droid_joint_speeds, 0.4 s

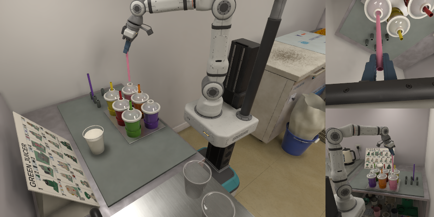R joints 41 -3 102 -1 60 1, 414 -310 378, 27 -25 -93, 67 74 0, 11. Torso joints 482. Base. Camera 803 656 757, -43 -68 -59, -84 54 1

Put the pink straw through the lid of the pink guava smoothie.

[0.00, 0.01, 0.18, 0.00, -0.19, 0.00, 0.90, 0.000, 0.000, 0.000, 0.000]
